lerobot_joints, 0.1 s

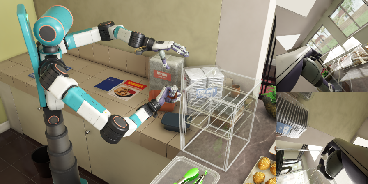R joints 50 43 -76 92 -75 -61 67, 664 -199 185, 88 -47 9, 31 72 62, 0, tips 16 37 104, 20 58 103, 7 33 70, -8 29 64, -17 32 56. L joints 101 6 -84 88 31 -51 68, 611 -234 395, 51 -36 -78, -63 46 -62, 93, tips 15 9 122, 22 -103 119, 4 -103 124, -12 -105 120, -29 -102 98. Torso joints 379. Camera 30 -1411 983, 27 82 -50, 94 -33 -3
{"right_j1.pos": 50.3, "right_j2.pos": 42.7, "right_j3.pos": -76.4, "right_j4.pos": 92.0, "right_j5.pos": -75.5, "right_j6.pos": -61.4, "right_j7.pos": 67.1, "right_grip.pos": 0, "right_thumb_x.pos": 16.4, "right_thumb_y.pos": 37.0, "right_thumb_z.pos": 103.9, "right_index_x.pos": 19.9, "right_index_y.pos": 57.6, "right_index_z.pos": 103.2, "right_middle_x.pos": 6.8, "right_middle_y.pos": 32.7, "right_middle_z.pos": 70.0, "right_ring_x.pos": -7.8, "right_ring_y.pos": 28.8, "right_ring_z.pos": 64.2, "right_little_x.pos": -17.0, "right_little_y.pos": 31.5, "right_little_z.pos": 56.1, "left_j1.pos": 101.0, "left_j2.pos": 6.2, "left_j3.pos": -84.5, "left_j4.pos": 87.7, "left_j5.pos": 31.4, "left_j6.pos": -50.7, "left_j7.pos": 68.3, "left_grip.pos": 100, "left_thumb_x.pos": 15.0, "left_thumb_y.pos": 9.4, "left_thumb_z.pos": 122.1, "left_index_x.pos": 21.5, "left_index_y.pos": -103.5, "left_index_z.pos": 119.0, "left_middle_x.pos": 4.1, "left_middle_y.pos": -103.4, "left_middle_z.pos": 123.6, "left_ring_x.pos": -12.1, "left_ring_y.pos": -105.2, "left_ring_z.pos": 119.8, "left_little_x.pos": -28.5, "left_little_y.pos": -101.9, "left_little_z.pos": 98.2, "t1.pos": 378.7}

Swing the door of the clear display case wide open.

{"right_j1.pos": 48.1, "right_j2.pos": 46.9, "right_j3.pos": -79.1, "right_j4.pos": 96.8, "right_j5.pos": -83.9, "right_j6.pos": -63.0, "right_j7.pos": 76.3, "right_grip.pos": 0, "right_thumb_x.pos": 20.7, "right_thumb_y.pos": 54.6, "right_thumb_z.pos": 91.0, "right_index_x.pos": 22.3, "right_index_y.pos": 41.6, "right_index_z.pos": 92.3, "right_middle_x.pos": 6.8, "right_middle_y.pos": 32.8, "right_middle_z.pos": 70.1, "right_ring_x.pos": -8.0, "right_ring_y.pos": 29.1, "right_ring_z.pos": 63.2, "right_little_x.pos": -16.6, "right_little_y.pos": 31.5, "right_little_z.pos": 56.6, "left_j1.pos": 103.1, "left_j2.pos": 11.5, "left_j3.pos": -82.4, "left_j4.pos": 98.6, "left_j5.pos": 33.9, "left_j6.pos": -56.8, "left_j7.pos": 69.5, "left_grip.pos": 100, "left_thumb_x.pos": 14.9, "left_thumb_y.pos": 9.5, "left_thumb_z.pos": 122.1, "left_index_x.pos": 21.4, "left_index_y.pos": -103.0, "left_index_z.pos": 119.1, "left_middle_x.pos": 4.0, "left_middle_y.pos": -104.4, "left_middle_z.pos": 123.4, "left_ring_x.pos": -12.1, "left_ring_y.pos": -104.8, "left_ring_z.pos": 120.0, "left_little_x.pos": -28.4, "left_little_y.pos": -102.4, "left_little_z.pos": 98.5, "t1.pos": 380.5}
